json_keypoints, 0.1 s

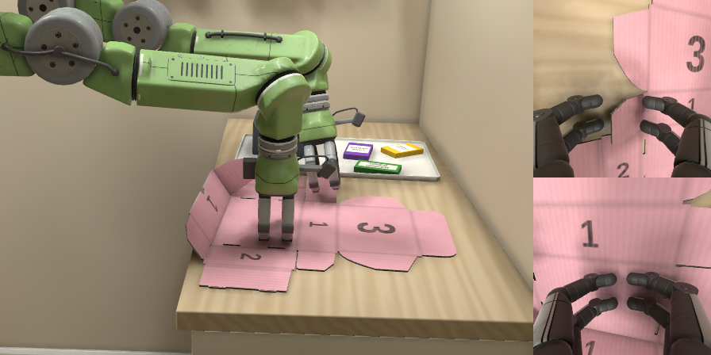R 592 -57 2, 0 16 -99, 5 -99 -16, 11, tips 18 -14 131, 18 14 130, -18 14 130, -18 -14 131. L 676 127 12, 20 -26 -94, -6 -96 26, 48, tips 18 32 131, 18 -32 131, -18 -32 131, -18 32 130. Base. Camera 644 -1129 481, -6 94 -34, 100 7 3
{"right": {"points": [592.0, -76.0, 120.7, 591.4, -41.3, 4.7, 592.9, -72.1, -0.3], "thumb": [18.4, -13.7, 130.5], "index": [18.4, 13.5, 130.5], "middle": [-18.4, 13.6, 130.3], "ring": [-18.4, -13.9, 130.7]}, "left": {"points": [652.1, 158.9, 125.2, 674.1, 94.5, 20.6, 678.3, 160.2, 3.2], "thumb": [18.4, 32.0, 130.5], "index": [18.4, -32.1, 130.6], "middle": [-18.4, -32.0, 131.2], "ring": [-18.4, 32.4, 130.1]}, "base": [0.0, 0.0, 0.000]}

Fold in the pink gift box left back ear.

{"right": {"points": [588.5, -78.3, 105.0, 586.8, -41.6, -10.4, 588.4, -73.9, -16.0], "thumb": [18.4, -14.1, 129.7], "index": [18.4, 15.5, 132.4], "middle": [-18.4, 32.5, 139.9], "ring": [-18.4, -14.1, 130.9]}, "left": {"points": [652.6, 138.6, 131.6, 674.0, 74.6, 26.7, 679.0, 140.0, 9.7], "thumb": [18.4, 31.3, 130.3], "index": [18.4, -31.5, 130.4], "middle": [-18.4, -32.0, 130.5], "ring": [-18.4, 32.3, 129.9]}, "base": [0.0, 0.1, 0.000]}
